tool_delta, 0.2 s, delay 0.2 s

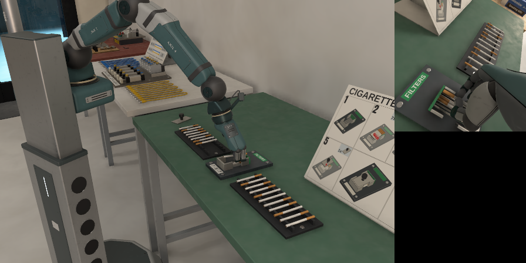R 95 547 1088, 6 89 45, 34 40 -85, 0, tips 18 37 106, 19 53 108, 6 44 68. Base. Camera 590, -2 38 92, 100 6 0

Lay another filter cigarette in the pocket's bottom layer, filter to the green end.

R498505511500500500500t500502499i500499499m500500500 B500500500
